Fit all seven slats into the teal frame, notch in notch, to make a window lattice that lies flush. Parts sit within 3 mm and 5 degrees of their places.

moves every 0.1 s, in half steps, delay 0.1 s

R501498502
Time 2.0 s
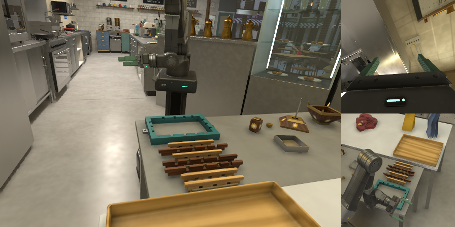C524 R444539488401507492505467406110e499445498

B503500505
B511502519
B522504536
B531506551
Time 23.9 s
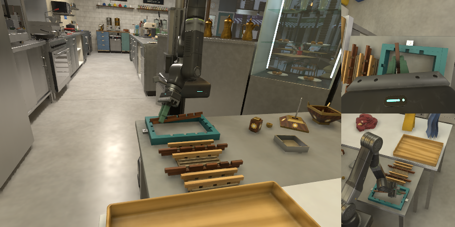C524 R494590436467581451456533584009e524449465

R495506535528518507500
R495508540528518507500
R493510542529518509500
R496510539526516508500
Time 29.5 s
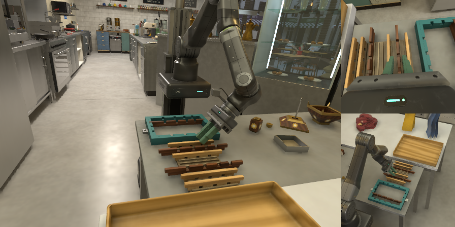C524 R531589401436575484476500597023e546465456

R499532503
R501530502
R501524502
R500514500
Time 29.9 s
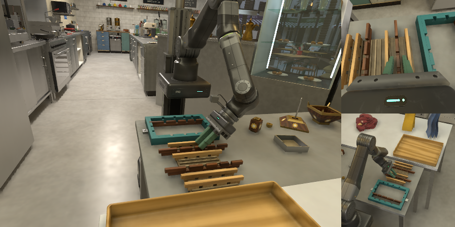C524 R531595402436575484476500597023e547469453

R498506501
hold
hold
hold
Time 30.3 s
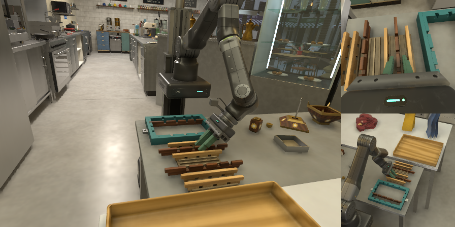C524 R530597401436575484476500597023e547471452

R501500502500500500477
hold
hold
hold
hold
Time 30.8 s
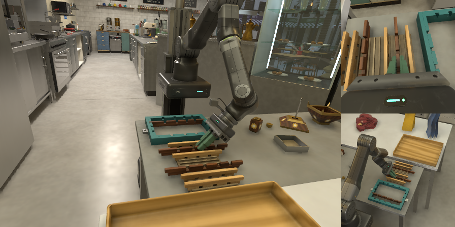C524 R531597401436575484476500597009e547471452

hold
R498492501
R499480503
R501466502
R501456502
R498456511
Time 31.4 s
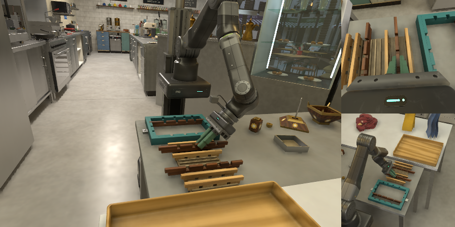C524 R531594401436575484476500597009e547468454

R491466530
R486476553
R480482579
R477486594
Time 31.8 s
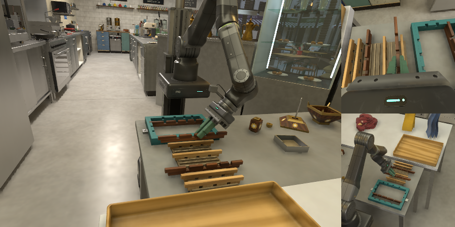C524 R529586407436575484476500597009e546460459

R477490599
R475500599
R475510599
R477516592
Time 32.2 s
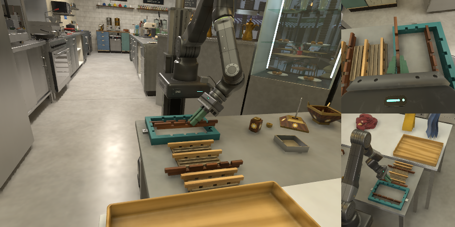C524 R524585428436575484475500597009e545452465

R482520576
R486518553
R493514530
R498508513
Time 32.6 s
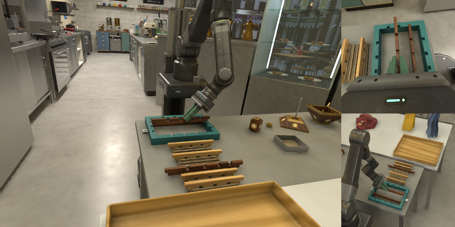C524 R520589444436575484476500597009e546452466

R499502504
hold
hold
hold
R501504502499500498500
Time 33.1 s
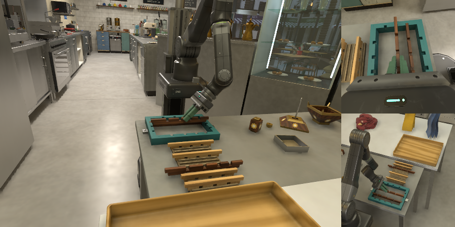C524 R520590446436575484476500597009e547452465

R501508502501500496500
R501512502502500495500
R501514502502500495500
R501514502
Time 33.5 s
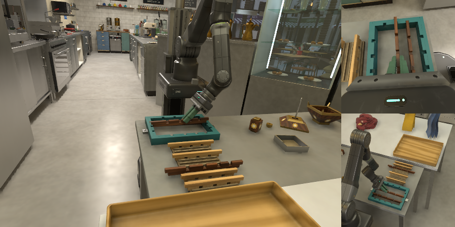C524 R520592446438577485476500597009e546453464

R501512502
R498510501
R496510501498500501500
R496512501497500503500
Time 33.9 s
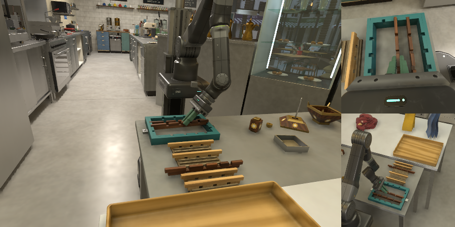C524 R520595445439578485476500597009e546455463

R498512501498500505500
R501512502499500504500
R501510502499500504500
R501506502
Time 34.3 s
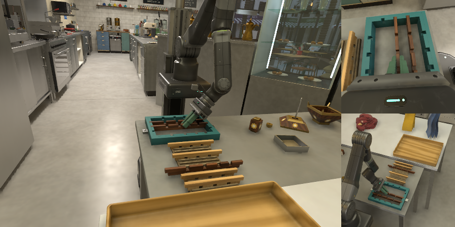C524 R520598446436576484476500597009e548459460

hold
hold
R500502500499500498514
hold
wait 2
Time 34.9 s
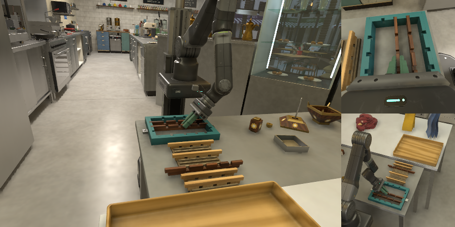C524 R520598446436575484476500597009e549460460

hold
R499500503500500500500
R499494503
R499486503
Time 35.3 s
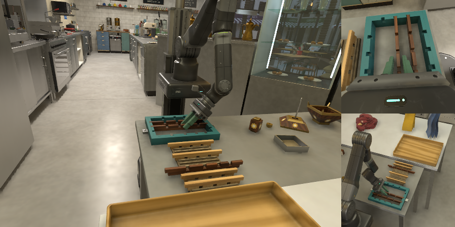C524 R520598445436575484476500597023e549460460

R499474503
R501464502
R503458490
R507456472
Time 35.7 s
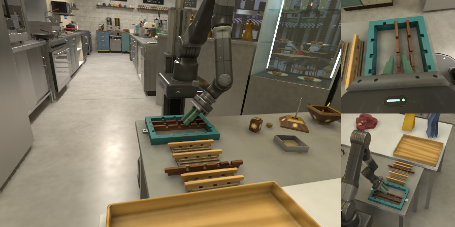C524 R520592445436575484476500597023e548456463

R513460445
R519468420
R522478404499500503500
R525486399
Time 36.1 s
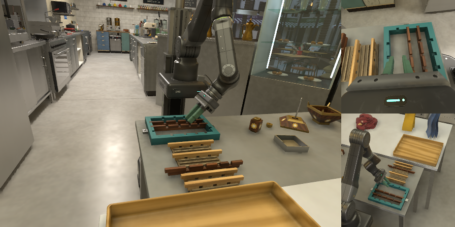C524 R524584429435575484476500597023e545452465

R525492399
R525496399
R525498399499500503500
R527498398
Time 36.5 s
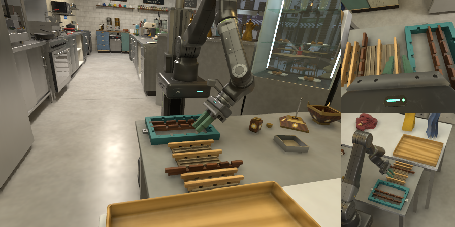C524 R529583409435574484476500597023e546457461

R527502398
R525510399498498501500
R522516408
R518520424499500503500
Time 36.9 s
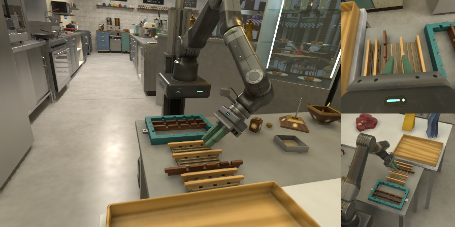C524 R534585387434573484476500597023e547468454

R514518447
R507514472
R503506490
hold
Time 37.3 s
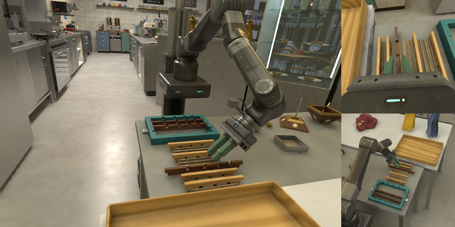C524 R537589377433573484476499597023e549480448

hold
hold
R498510501
R498524501
R500532500
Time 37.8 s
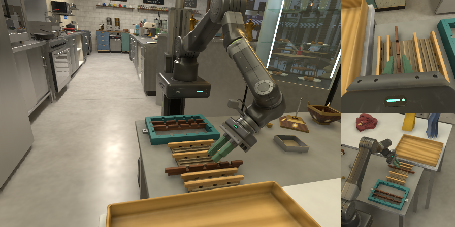C524 R537590377433572484476500597023e549481448

R500530500
R499524503
R499514503
R501506502
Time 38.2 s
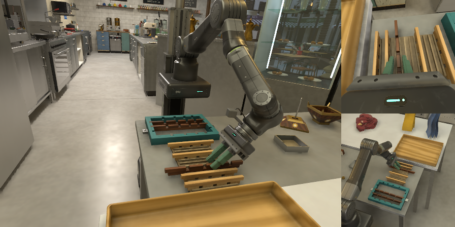C524 R537597376433572484476500597023e550486446

R501502502
hold
hold
R499498503498500501477
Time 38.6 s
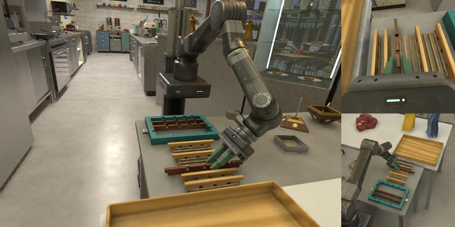C524 R537597376433572484476500597023e550486446

hold
hold
hold
hold
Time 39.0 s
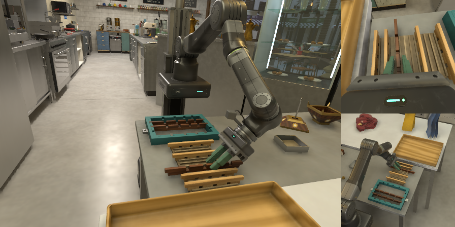C524 R537597377433572483476500597011e550486446

hold
R500496500
R500486500
R501474502
R499462503
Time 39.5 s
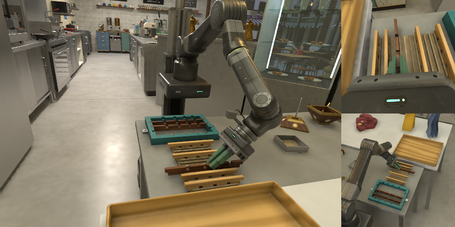C524 R537596376433572483476500597009e550485446

R498454505
R494460521
R490470544
R482480572
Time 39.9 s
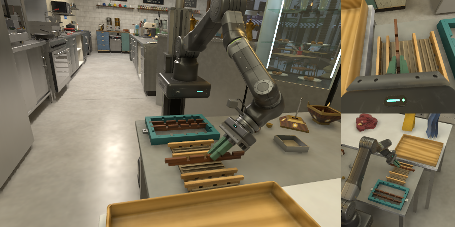C524 R536588378433572483476500597009e549478449

R477484594
R474488604502500499500
R475492606
R473496606
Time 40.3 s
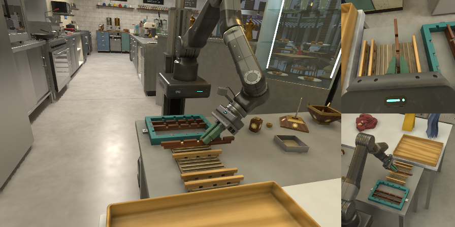C524 R532585396433572483475501597009e548465456

R474500608
R474506608
R474514604
R477520588
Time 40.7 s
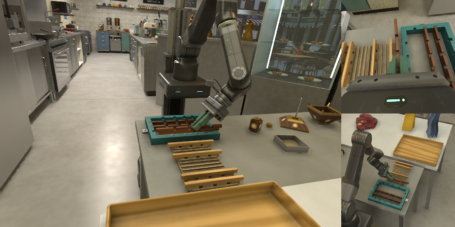C524 R526585419433572483475500597009e547456462

R483520569
R490516544
R495510523
hold
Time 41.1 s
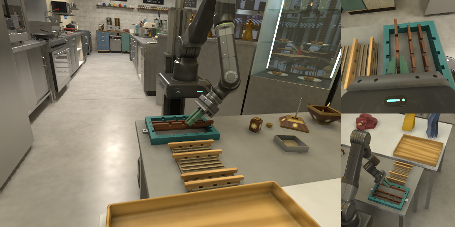C524 R522589434433572483476500597009e548455463

hold
hold
R501504502
R501508504501500497500
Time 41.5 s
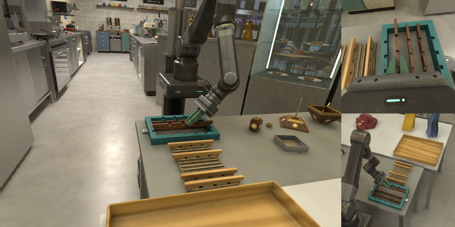C524 R522590435433573483476500597009e548455463

R501512504502500495500
R501512502502500493500
R500512500
R499512503
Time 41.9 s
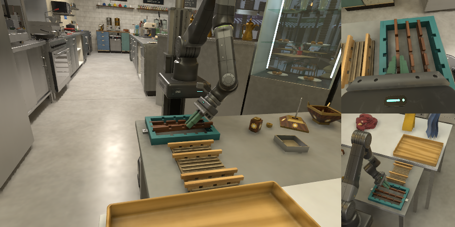C524 R523593435436575484476499597009e547457462

R498512501
R496510501499500503500
R496512501498500505500
R499512503498500505500
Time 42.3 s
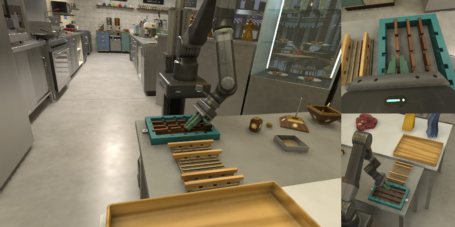C524 R522595435435574484476500597009e548459460

R501512502499500504500
R501510502499500504500
R501506502
hold
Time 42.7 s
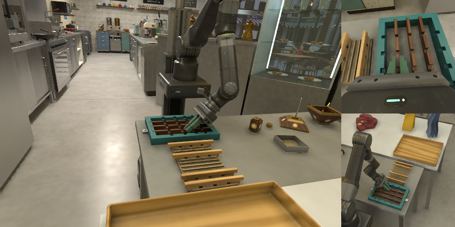C524 R522598435432571483476500597009e551463458

hold
R501504502501500497514
hold
hold
hold
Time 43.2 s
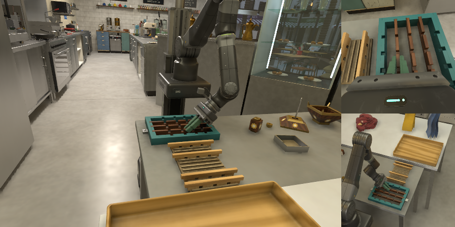C524 R522598435432572483476499597009e550463458

hold
hold
R499492503
R499484503
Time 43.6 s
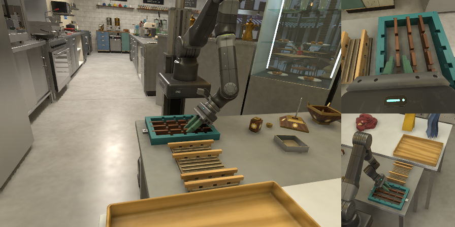C524 R522598435433572484476499597023e550463458

R500474500
R500464500
R498456494
R495450479
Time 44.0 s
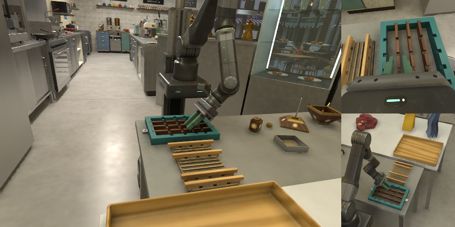C524 R522592435433572484476500597023e549458461

R494454458499500498500
R491464436
R489480424501500496500
R489498417501500496500
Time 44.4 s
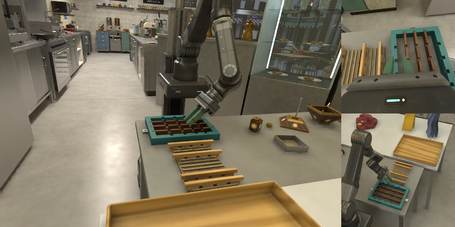C524 R521584424434573484476500597023e544453464

R489512425
R492520439499500498500
R495520460
R497514478499500498500
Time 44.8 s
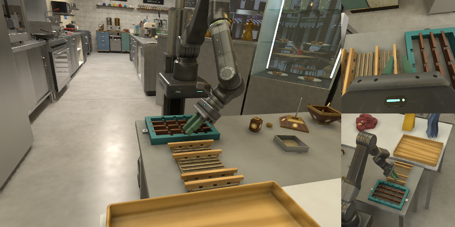C524 R519587408435575484476500597023e540459458

R499506492
hold
R501500502
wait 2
R501510502
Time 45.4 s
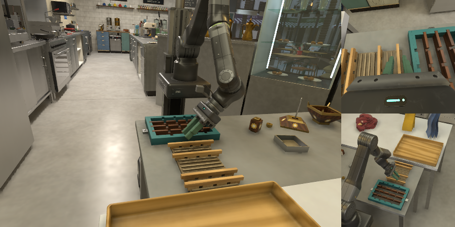C524 R518588407436575484476500597023e539460457

R501524502
R501532502500498500500
R501530502
R501522502
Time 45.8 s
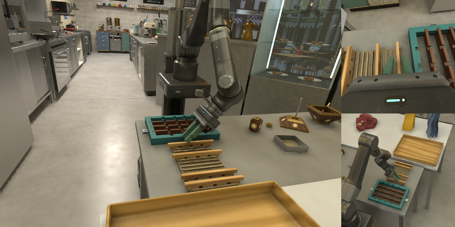C524 R519593407436575484476500597023e540464455

R501516502
hold
hold
hold
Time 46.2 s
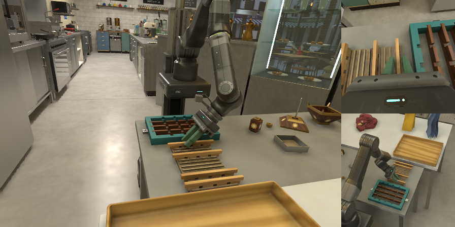C524 R519597407436575484475500597023e541467453

R499500503500500500477
hold
hold
hold
hold
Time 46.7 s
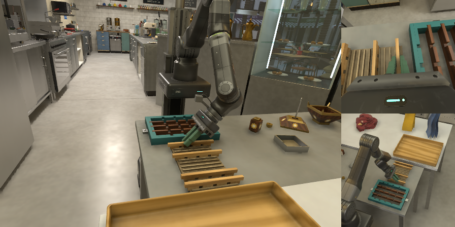C524 R519597407436575484475500597010e541467453

hold
R500492500
R500480500
R501468502
R501456502
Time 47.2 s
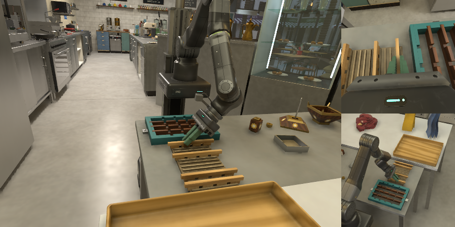C524 R519595407436575484475500597009e540465454

R497456503500498500500
R494464506500490500500
R491476511500480500500
R489482517500472500500
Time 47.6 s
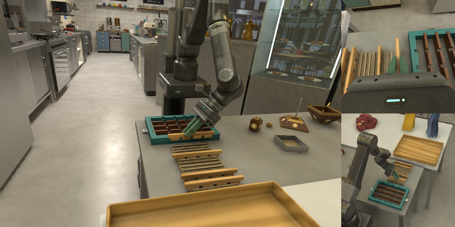C524 R518587408437575482472500596009e539458459

R486486522500466500500
R484492522500462500500
R486496522500462500500
R486496522500464500500
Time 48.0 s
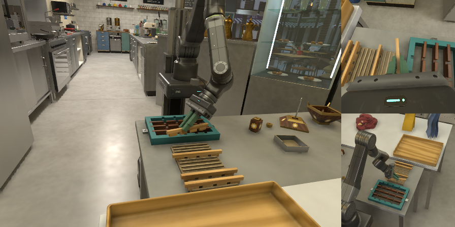C524 R515584412444575465447500585009e536451465

R487498523500464500500
R487498523500462500500
R487498523498462501500
R487498523498464501500
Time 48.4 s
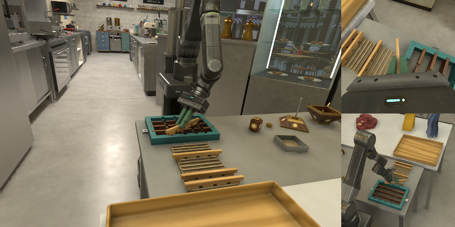C524 R512584416455576453428500569009e534448467

R487498523500464500500
R487498523501464502500
R488498525499464503500
R489498525498462501500
